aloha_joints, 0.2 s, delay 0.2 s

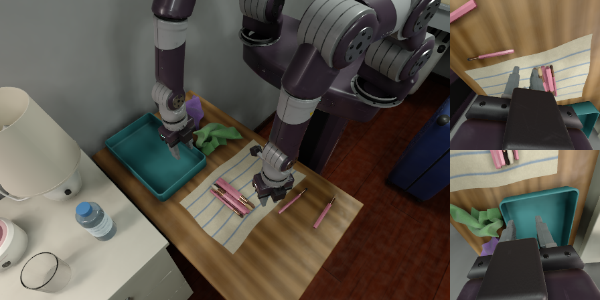R joints -2 45 16 104 0 16 -88, 435 -174 122, 0 0 -100, 100 1 0, 43. L joints -13 37 39 99 6 5 67, 370 116 79, 0 -1 -100, 87 -49 0, 25. Torso joints 815. Base. Camera 706 275 790, -43 -42 -80, -68 73 -2
[-0.224, 0.643, 0.685, 1.727, 0.109, 0.083, 1.177, 0.27, -0.041, 0.783, 0.278, 1.808, 0.003, 0.273, -1.540, 0.46, 0.815, 0.000, 0.000, 0.000]

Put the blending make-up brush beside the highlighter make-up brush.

[-0.132, 0.515, 0.850, 1.736, 0.139, 0.047, 0.784, 0.30, -0.041, 0.783, 0.278, 1.808, 0.002, 0.272, -1.538, 0.46, 0.815, 0.000, 0.000, 0.000]
